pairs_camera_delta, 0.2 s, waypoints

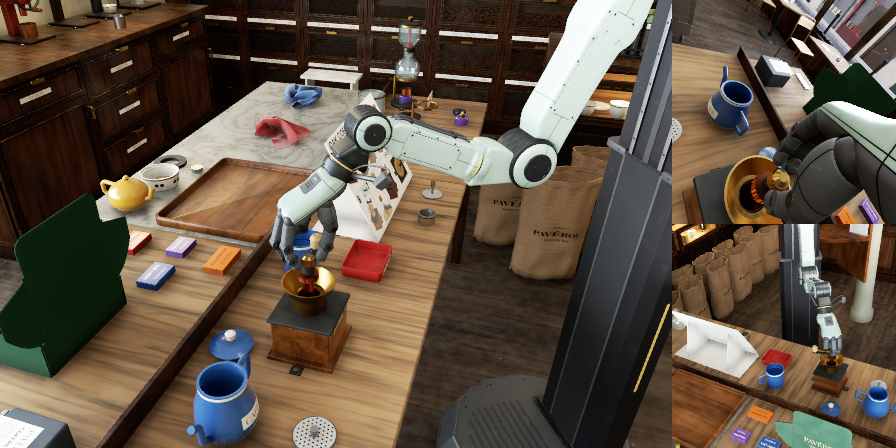R -53 60 1055, 0 86 51, -94 18 -29, 31, tips 20 31 148, 31 81 150, 8 81 150, -13 48 80. Base. Camera 817, 0 -86 -52

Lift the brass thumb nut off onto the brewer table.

position x=+0 y=+2 z=+0 rotation rx=+0.0 ry=+14.1 rz=+8.5 grip=+1 thumb thumb_x=+0 thumb_y=+0 thumb_z=+0 index index_x=+0 index_y=+1 index_z=+0 middle middle_x=+0 middle_y=+0 middle_z=+0 ring ring_x=+0 ring_y=+0 ring_z=+0 | base forward=+0 left=+0 turn_left=+0.0
